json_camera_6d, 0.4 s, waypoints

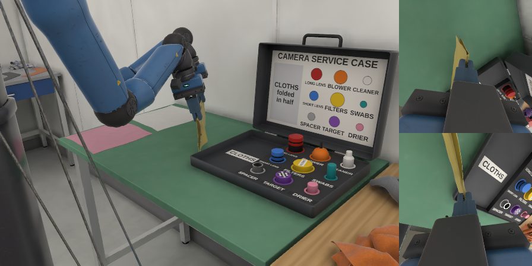R -6 -53 1123, 29 90 33, 95 -25 -17, 3. L 7 -124 1308, 30 90 33, 95 -25 -17, 3. Base. Camera 498, -6 -93 -36
{"right": {"position": [-0.006, -0.053, 1.123], "rotation": [0.070, -0.361, 0.930, 0.953, -0.250, -0.169], "gripper": 0.003}, "left": {"position": [0.007, -0.124, 1.308], "rotation": [0.067, -0.363, 0.929, 0.952, -0.255, -0.168], "gripper": 0.003}, "base": [0.000, 0.000, 0.000]}

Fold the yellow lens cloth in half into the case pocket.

{"right": {"position": [-0.021, -0.059, 1.142], "rotation": [0.011, -0.357, 0.934, 0.955, -0.272, -0.116], "gripper": 0.001}, "left": {"position": [-0.018, -0.130, 1.328], "rotation": [0.064, -0.365, 0.929, 0.953, -0.254, -0.166], "gripper": 0.000}, "base": [0.000, 0.000, -0.058]}
